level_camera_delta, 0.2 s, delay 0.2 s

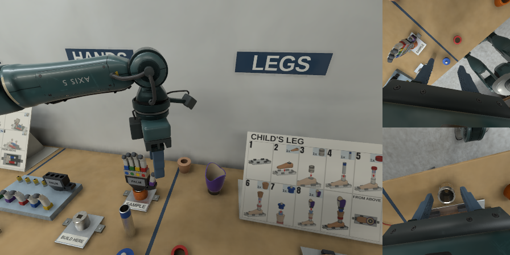R 393 521 130, 0 100 -1, -98 0 18, 63. L -79 262 321, -2 100 0, 33 1 -94, 57. Base. Camera 569, 0 47 88, 100 0 0

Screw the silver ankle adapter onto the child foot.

R499530501500500500500 L500500500 B500500500
